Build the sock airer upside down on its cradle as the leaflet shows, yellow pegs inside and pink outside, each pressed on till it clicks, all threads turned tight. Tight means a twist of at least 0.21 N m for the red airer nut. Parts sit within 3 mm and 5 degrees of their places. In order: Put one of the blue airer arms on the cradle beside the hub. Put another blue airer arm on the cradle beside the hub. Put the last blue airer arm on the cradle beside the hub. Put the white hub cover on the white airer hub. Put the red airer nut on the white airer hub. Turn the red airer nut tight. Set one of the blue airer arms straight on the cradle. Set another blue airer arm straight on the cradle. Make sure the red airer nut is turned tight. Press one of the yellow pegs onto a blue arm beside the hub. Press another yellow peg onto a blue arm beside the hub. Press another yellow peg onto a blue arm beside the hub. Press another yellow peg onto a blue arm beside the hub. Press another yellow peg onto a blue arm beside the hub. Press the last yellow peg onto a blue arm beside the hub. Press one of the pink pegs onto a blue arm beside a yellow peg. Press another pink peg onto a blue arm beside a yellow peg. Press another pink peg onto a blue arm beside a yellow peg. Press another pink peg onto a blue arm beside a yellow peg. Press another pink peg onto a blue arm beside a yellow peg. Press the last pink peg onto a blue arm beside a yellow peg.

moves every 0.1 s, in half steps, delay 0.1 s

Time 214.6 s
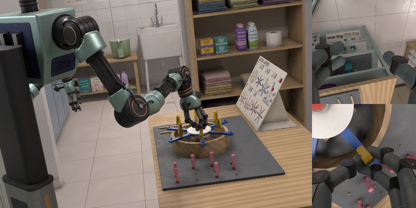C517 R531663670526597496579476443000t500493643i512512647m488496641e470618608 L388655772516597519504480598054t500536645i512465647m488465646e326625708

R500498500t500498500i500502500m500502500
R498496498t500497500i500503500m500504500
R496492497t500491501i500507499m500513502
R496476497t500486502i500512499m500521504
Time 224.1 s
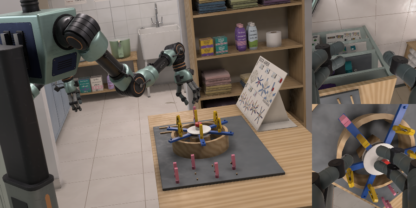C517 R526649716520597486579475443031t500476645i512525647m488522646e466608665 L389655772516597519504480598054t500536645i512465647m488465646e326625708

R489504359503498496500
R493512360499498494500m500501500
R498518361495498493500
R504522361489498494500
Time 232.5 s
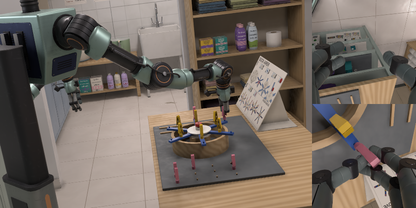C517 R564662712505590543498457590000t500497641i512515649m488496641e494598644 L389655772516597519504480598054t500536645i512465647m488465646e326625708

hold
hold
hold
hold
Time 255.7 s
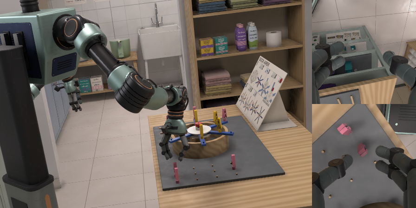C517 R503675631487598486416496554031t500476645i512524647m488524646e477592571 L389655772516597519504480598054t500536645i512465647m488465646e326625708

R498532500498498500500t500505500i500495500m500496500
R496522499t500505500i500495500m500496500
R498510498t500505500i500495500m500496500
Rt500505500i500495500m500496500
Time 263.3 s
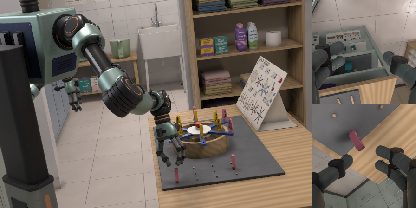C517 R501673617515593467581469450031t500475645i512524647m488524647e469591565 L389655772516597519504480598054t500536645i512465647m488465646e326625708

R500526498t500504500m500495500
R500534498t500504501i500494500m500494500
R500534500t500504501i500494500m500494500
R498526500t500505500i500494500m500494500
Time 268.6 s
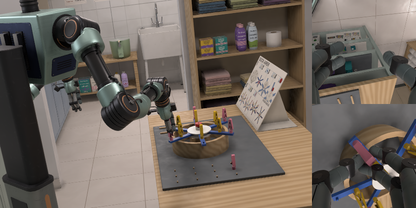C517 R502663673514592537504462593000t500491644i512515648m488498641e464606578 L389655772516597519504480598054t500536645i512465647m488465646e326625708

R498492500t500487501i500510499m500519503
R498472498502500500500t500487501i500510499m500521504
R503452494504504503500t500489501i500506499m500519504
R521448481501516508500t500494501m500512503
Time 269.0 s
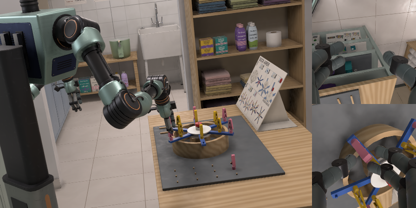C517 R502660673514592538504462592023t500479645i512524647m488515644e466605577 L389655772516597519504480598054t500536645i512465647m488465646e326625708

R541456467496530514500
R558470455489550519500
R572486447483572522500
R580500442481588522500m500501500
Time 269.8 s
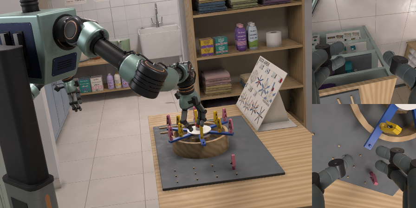C517 R528655653513599510584484551031t500476645i512524647m488524647e489582575 L389655772516597519504480598054t500536645i512465647m488465646e326625708

R583528434501596506500
R581532436508596503500
R579538436512598498500
R572542441511586495500
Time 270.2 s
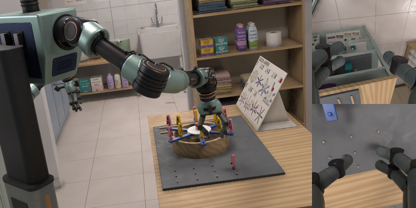C517 R543660641511599504599489494031t500476645i512524647m488524647e491583577 L389655772516597519504480598054t500536645i512465647m488465646e326625708

R557548453507562495500
R538548469500536498500
R516540486496514499500
R502524498
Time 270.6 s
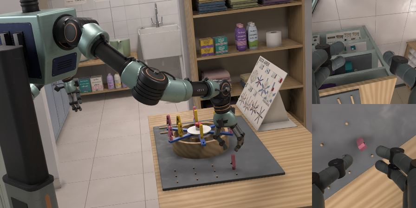C517 R557671631514599502585490448031t500476645i512524647m488524647e489589581 L389655771516597519504480598054t500536645i512465647m488465646e326625708

R496508501498500500500
hold
hold
R498500500t500501500i500499500m500499500
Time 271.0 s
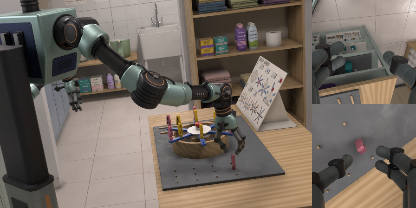C517 R557674631513599501584489448031t500476645i512524647m488524647e488593584 L389655772516597519504480598054t500536645i512465647m488465646e326625708

R498514502t500505500i500495500m500495500
R496528503
R496534503t500505500i500495500m500495500
R498532502t500505500i500495500m500495500
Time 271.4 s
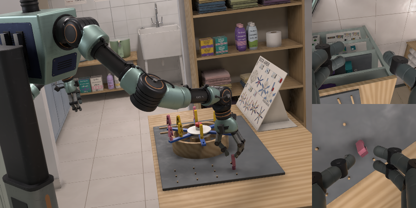C517 R557678631513599501585489448023t500480645i512521647m488520647e487596586 L389655772516597519504480598054t500536645i512465647m488465646e326625708

R496522499t500505500i500495500m500495500
R498510500t500505500i500495500m500495500
R498500500t500505500i500495500m500495500
Rt500505500i500495500m500495500
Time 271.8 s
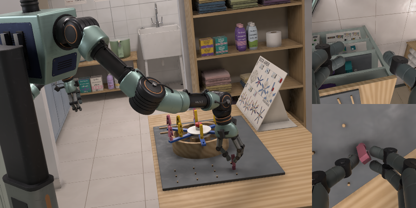C517 R557682631513599501585489448012t500485645i512515647m488515647e486599589 L389655772516597519504480598054t500536645i512465647m488465646e326625708

Rt500505500i500495500m500495500
Rt500505500i500495500m500495500
R498494500t500499500i500500499m500495500
R498482500i500500499m500495500
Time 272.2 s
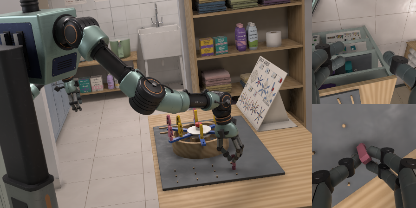C517 R557682632514599501585489448005t500489646i512513648m488509647e486599589 L389655772516597519504480598054t500536645i512465647m488465646e326625708

R496462501500500498500t500508497i500493497m500496498
R487430510501500496500t500521490i500484494m500488494
R469408524501502494500t500530482i500475488m500481488
R443402549501504492500t500530480i500471485m500481488
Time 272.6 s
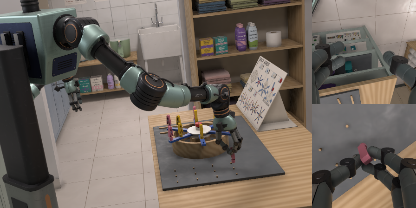C517 R556672633516599501584487448000t500493645i512513647m488502644e487595584 L389655772516597519504480598054t500536645i512465647m488465646e326625708

R422416570501504492500t500527482i500469484m500485490
R410432583501504492500t500525484m500487492
R410450583503504492500
R424470573503502494500
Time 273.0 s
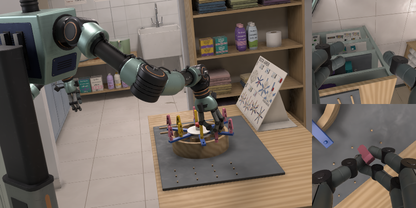C517 R543658645521598501582483446000t500494643i512514647m488498641e489586578 L389655772516597519504480598054t500536645i512465647m488465646e326625708

R444486553
R468502528500500498500
R485510510
R496510499
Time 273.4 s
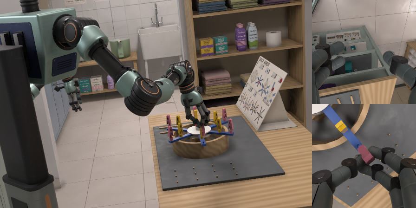C517 R531655657525597502581481444000t500494643i512514647m488498642e483598584 L389655772516597519504480598054t500536645i512465647m488465646e326625708

hold
Ri500468483
hold
R496500499
R496508499500502502500
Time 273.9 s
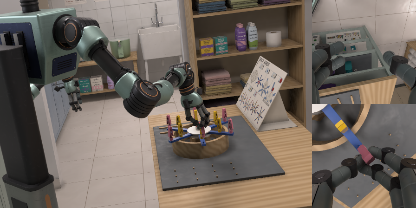C517 R531656657524597502581481444000t500494643i512513647m488498642e481600584 L389655772516597519504480598054t500536645i512465647m488465646e326625708

R494518501
R496520501
R496518499
R498516498t500524485i500468482
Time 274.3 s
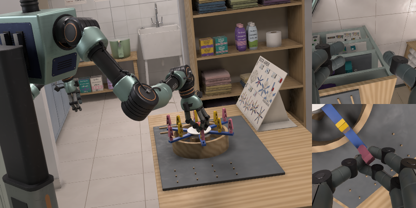C517 R531660657523597501581482444000t500494643i512513647m488498642e479603586 L389655772516597519504480598054t500536645i512465647m488465646e326625708

R498514498
R498514498
R499516496500502502500
R499520494
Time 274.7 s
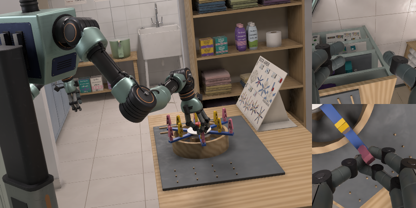C517 R531662657524597502581481444000t500494643i512513647m488498642e478605587 L388655772516597519504480598054t500536645i512465647m488465646e326625708

R501522494
R501520496
Rt500523487i500467482
hold
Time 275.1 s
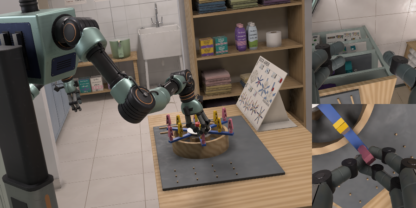C517 R531663657524597502580481443000t500495643i512514647m488498642e477605587 L388655772516597519504480598054t500536645i512465647m488465646e326625708

hold
R498508498t500517491i500474488m500490495
R498502498500500502500t500506497i500491497m500497498
R498500498t500499500i500501500m500501500
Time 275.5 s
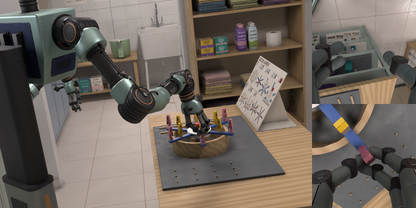C517 R531663657524597502580481443000t500494643i512514647m488498642e477606587 L388655772516597519504480598054t500536645i512465647m488465646e326625708

R498498498t500498500i500502500m500502500
R498498500500500500500t500497500i500503500m500503500
R498494500t500496500i500503500m500504500
R498476498t500486501i500511499m500518503
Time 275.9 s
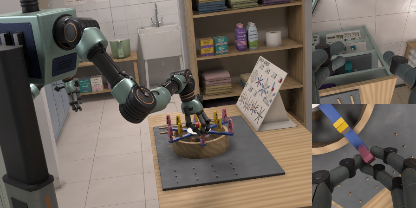C517 R531663657523597502580482444000t500492644i512517647m488501642e477605587 L389655772516597519504480598054t500536645i512465647m488465646e326625708

R503454494500500502500t500478502i500520499m500522504
R524444475498500512500t500472502i500524500m500534504
R547446452499500526500t500476501i500519500m500529502
R572460427497500538500t500484500i500510500m500521501
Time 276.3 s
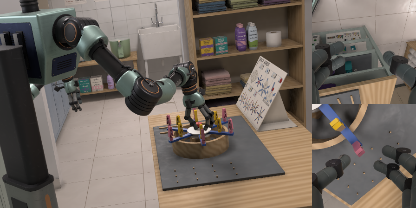C517 R533655654518598501581485444047t500468646i512537647m488527646e483598584 L389655772516597519504480598054t500536645i512465647m488465646e326625708

R586472415496502544500m500511500
R584486418496502542500
R570496429497500536500
R548506446499500526500
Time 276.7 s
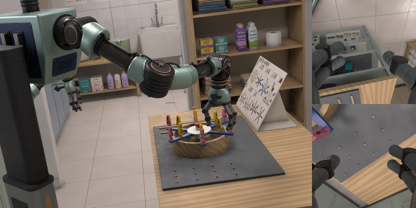C517 R548650640493600499582505443068t500457646i512543647m488542647e495585585 L389655772516597519504480598054t500536645i512465647m488465646e326625708

R527512465498500514500
R513510480
hold
hold
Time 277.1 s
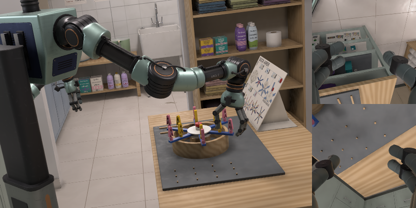C517 R555652632479598499581516443069t500456646i512543647m488543647e498588593 L389655772516597519504480598054t500536645i512465647m488465646e326625708

hold
hold
hold
hold
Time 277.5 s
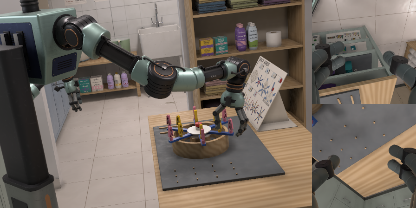C517 R555652631480598498581515443069t500456646i512543647m488543647e498588593 L389655772516597519504480598054t500536645i512465647m488465646e326625708

hold
hold
hold
hold
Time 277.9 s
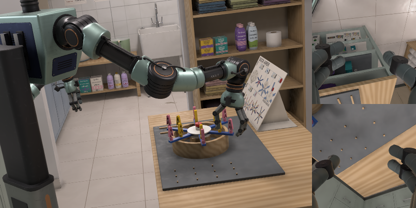C517 R555652631480598498581515443069t500456646i512543647m488543647e498588593 L389655772516597519504480598054t500536645i512465647m488465646e326625708

hold
hold
hold
hold
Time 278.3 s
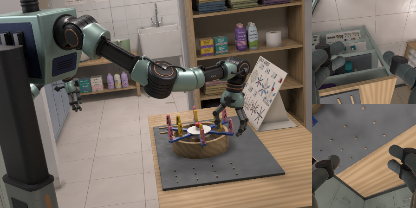C517 R555652631480598498581515443069t500456646i512543647m488543647e498588593 L389655772516597519504480598054t500536645i512465647m488465646e326625708

done
